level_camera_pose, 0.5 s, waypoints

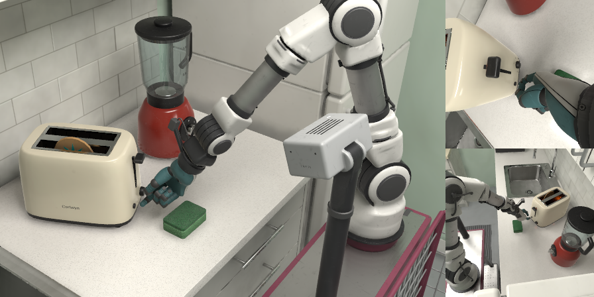R -162 843 1074, -74 45 -50, 4 77 64, 0, tips 33 78 94, 30 110 121, 6 40 64, -10 37 59. Camera 1841, 1 54 84, 100 -2 0
R460711519426545450504577564000t500500500i500500500m500500500r500500500

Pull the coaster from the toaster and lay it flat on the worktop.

R466701517426545450503577564000r500500501
